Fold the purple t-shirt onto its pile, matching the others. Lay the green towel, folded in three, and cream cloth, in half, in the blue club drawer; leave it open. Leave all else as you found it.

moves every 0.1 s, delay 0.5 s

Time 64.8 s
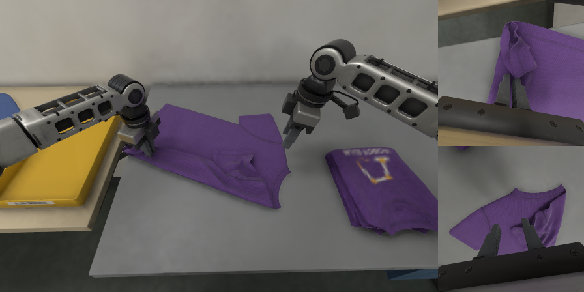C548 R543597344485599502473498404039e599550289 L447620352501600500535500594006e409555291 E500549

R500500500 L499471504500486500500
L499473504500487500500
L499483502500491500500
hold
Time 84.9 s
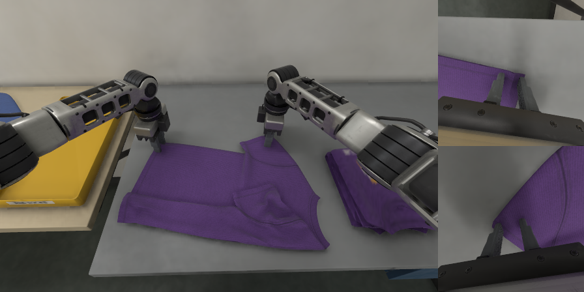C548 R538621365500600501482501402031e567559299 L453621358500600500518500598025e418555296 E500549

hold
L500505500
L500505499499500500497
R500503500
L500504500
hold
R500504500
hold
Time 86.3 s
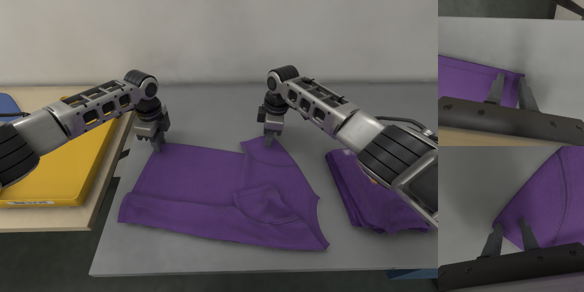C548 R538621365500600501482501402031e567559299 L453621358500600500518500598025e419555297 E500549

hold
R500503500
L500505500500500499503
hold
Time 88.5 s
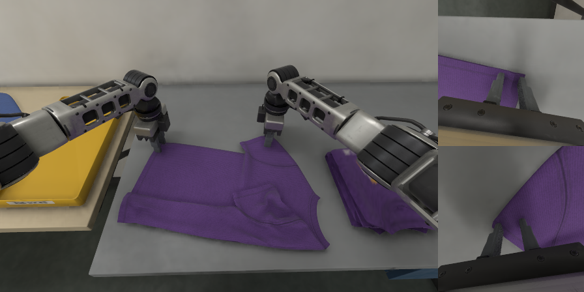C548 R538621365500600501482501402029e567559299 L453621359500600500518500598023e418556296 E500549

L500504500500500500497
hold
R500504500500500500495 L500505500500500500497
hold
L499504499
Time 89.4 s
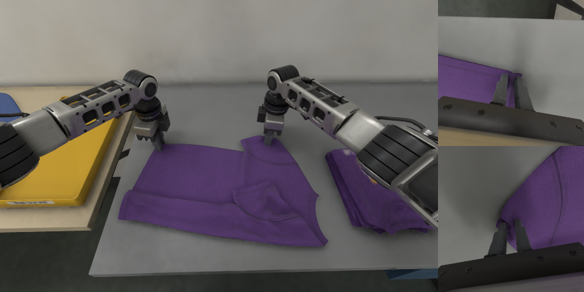C548 R538621365500600501482501402016e567559299 L453621359500600500518500598013e419556296 E500549

R500504500
R500504500500500500500
hold
R500504500500500500497 L499505500500500500495
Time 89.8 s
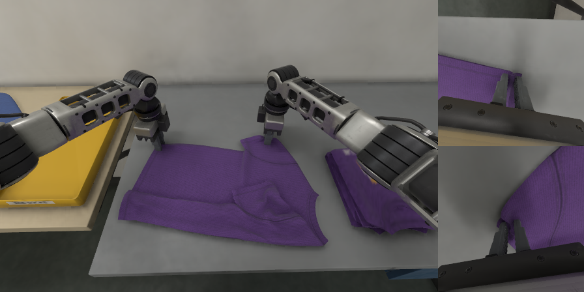C548 R538621365500600501482501402013e567559299 L453621359500600500518500598013e418556296 E500549

L499505500499500500495
R501504499
L499504499
R501504499499500500495
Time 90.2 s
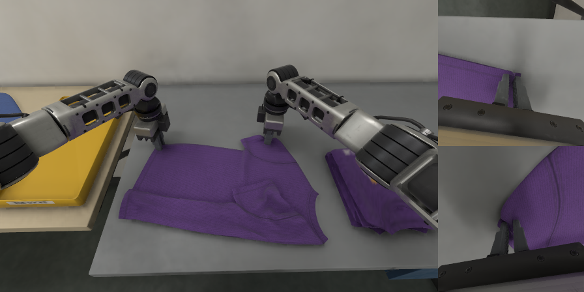C548 R538621365500600500482501402010e566559299 L453621359500600500518500598009e418556296 E500549

L499504500500500500490
hold
hold
hold
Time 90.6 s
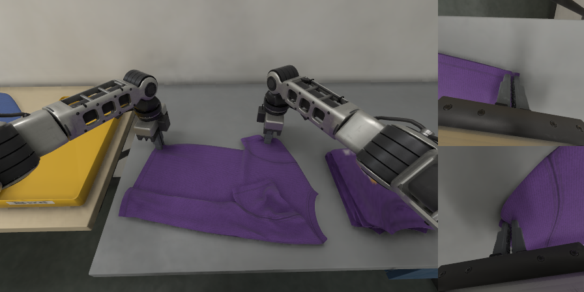C548 R538621365500600501482501402005e567559299 L453621359500600500518500598004e419556296 E500549

L499505499
R500505500
L499504499
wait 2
R500492497 L499500499
R500479495499500500500 L499495498499501501500
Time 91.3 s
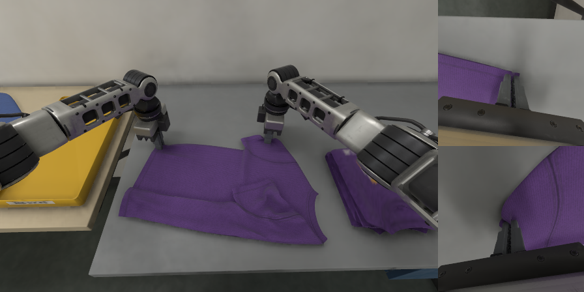C548 R538621365500600501482501402003e567559299 L453621359501600500518500598004e418556296 E500549

R499471492 L499491497
R498470488 L499489495
R498473483 L498490494
R497476481 L499490494
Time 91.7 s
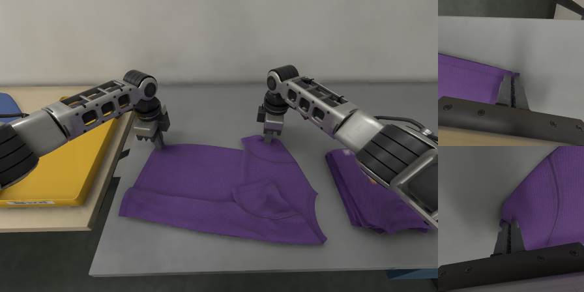C548 R538621365500600500482500402003e566559299 L453621358500600500518500598004e418556296 E500549

R497482482501500500500 L499492494502500500500
R498487485503500499500 L499495495504500499500
R498491486503500499500 L499497495504500499500
R497491486503500499500e512501494 L499497495504500499500
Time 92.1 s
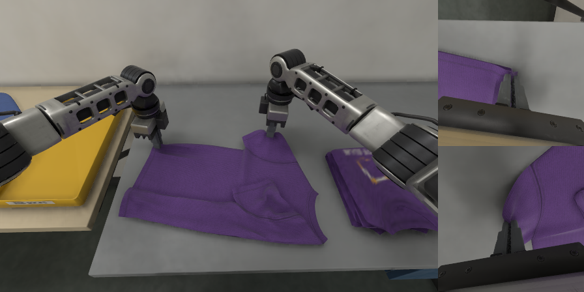C548 R537609361500600500482500402003e572558298 L453618356500600500519501598004e416555296 E500549

R498492485504500499500 L499497495504500499500
R498493485504500500500 L499497494504500499500
R497494485503500500500 L499497494504500499500
R497494484503500499500 L499498495504500499500
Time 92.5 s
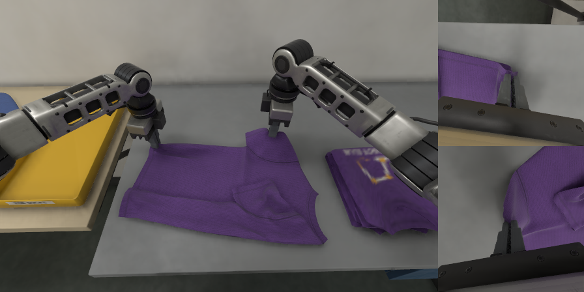C548 R536602353501600503482503402003e579559295 L452615354500600503519497598004e412554294 E500549

R497495483504500499500 L498499495503500499500
R497496483504500499500 L498499494503500500500
R498497484504500499500 L499498494504500500500
R498498483504500499500 L499499494504500499500
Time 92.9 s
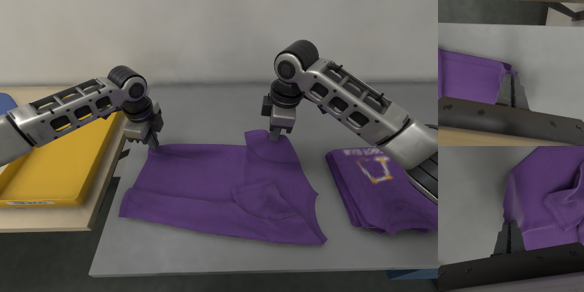C548 R535598346502600510482510402003e584561292 L452613351502599510519490598004e406555290 E500549

R497499482503500499500 L499499493504500499500
R497500483503500499500 L498500493504500499500
R497501483504500500500 L498500494504500499500
R497501483504500500500e507502494 L499500495504500499500
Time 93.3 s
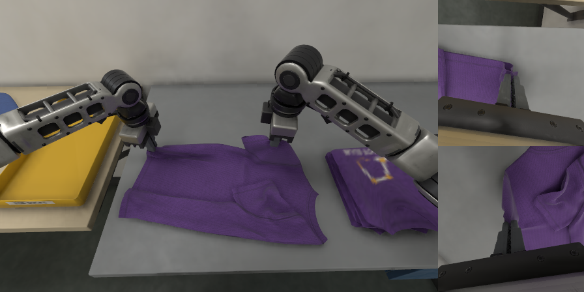C548 R534596339503599515482515403003e587563290 L452612349502599514518485597004e403555288 E500549

R497503483504500499500 L499501495504500499500
R498504484504500499500 L498501494504500499500
R497505484504500499500 L499501494504500499500
R497506484504500499500 L499502494505500500500
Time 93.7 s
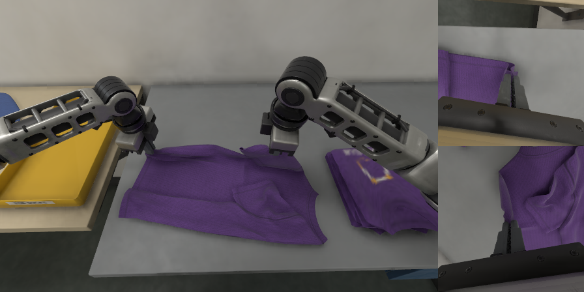C548 R533596332504598520482521404003e590565287 L451612346504598520518479596004e399555284 E500549

R497510480505500499500 L498504493506500499500
R497513477506500499500 L498504492507500499500e489498488
R497509484504499499500 L499503494
R499503494
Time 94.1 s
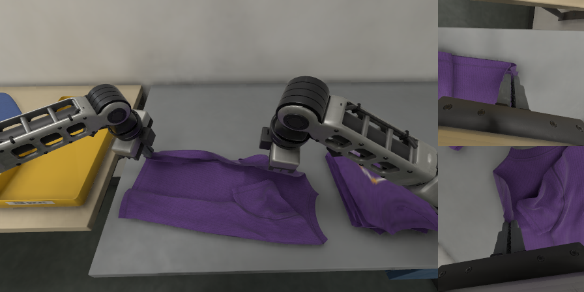C548 R532597325505596527482527405003e592566284 L450612344505596526518473595004e395556280 E500549

R500501499500500500500
hold
R500500500
hold
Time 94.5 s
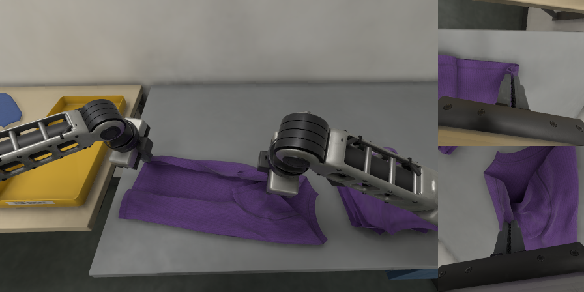C548 R530601316506594535483535408003e594571279 L450614341506594535517465592004e391556276 E500549

hold
hold
R499507494501497498500 L500501498504500499500
R498513489502494497500 L499503496508500498500
